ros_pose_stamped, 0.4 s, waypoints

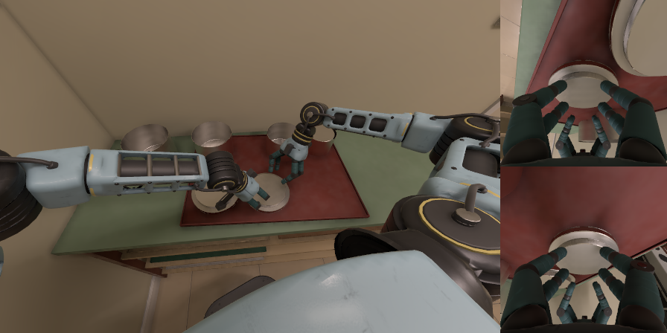R 395 -293 73, -10 44 -89, -98 -22 0, 45, tips 18 -31 131, 19 30 131, -19 31 131, -19 -31 131. L 368 -177 73, 10 -44 -89, 98 22 0, 46, tips 19 31 131, 19 -31 131, -19 -31 131, -19 31 131. Base. Camera 121 -36 564, 56 -28 -78, -45 -89 0
right_pose: {position: {x: 0.3948, y: -0.2927, z: 0.0728}, orientation: {x: -0.760, y: 0.607, z: 0.183, w: 0.144}}
right_gripper: {position: 0.0450}
right_thumb: {thumb_x: 0.0184, thumb_y: -0.0309, thumb_z: 0.1312}
right_index: {index_x: 0.0186, index_y: 0.0303, index_z: 0.1311}
right_middle: {middle_x: -0.0186, middle_y: 0.0308, middle_z: 0.1313}
right_ring: {ring_x: -0.0186, ring_y: -0.0309, ring_z: 0.1314}
left_pose: {position: {x: 0.3684, y: -0.1768, z: 0.0731}, orientation: {x: 0.607, y: 0.760, z: -0.145, w: 0.182}}
left_gripper: {position: 0.0458}
left_thumb: {thumb_x: 0.0186, thumb_y: 0.0309, thumb_z: 0.1310}
left_index: {index_x: 0.0186, index_y: -0.0310, index_z: 0.1312}
left_middle: {middle_x: -0.0186, middle_y: -0.0310, middle_z: 0.1312}
left_ring: {ring_x: -0.0186, ring_y: 0.0305, ring_z: 0.1309}
base: {forward: 0.0000, left: 0.0000, turn_left: 0.000}

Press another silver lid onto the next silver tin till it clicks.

right_pose: {position: {x: 0.3945, y: -0.2925, z: 0.0436}, orientation: {x: -0.760, y: 0.608, z: 0.182, w: 0.145}}
right_gripper: {position: 0.0453}
right_thumb: {thumb_x: 0.0184, thumb_y: -0.0304, thumb_z: 0.1312}
right_index: {index_x: 0.0186, index_y: 0.0307, index_z: 0.1311}
right_middle: {middle_x: -0.0186, middle_y: 0.0306, middle_z: 0.1314}
right_ring: {ring_x: -0.0186, ring_y: -0.0313, ring_z: 0.1314}
left_pose: {position: {x: 0.3679, y: -0.1773, z: 0.0442}, orientation: {x: 0.607, y: 0.760, z: -0.145, w: 0.182}}
left_gripper: {position: 0.0461}
left_thumb: {thumb_x: 0.0186, thumb_y: 0.0314, thumb_z: 0.1310}
left_index: {index_x: 0.0186, index_y: -0.0310, index_z: 0.1313}
left_middle: {middle_x: -0.0186, middle_y: -0.0309, middle_z: 0.1313}
left_ring: {ring_x: -0.0186, ring_y: 0.0306, ring_z: 0.1309}
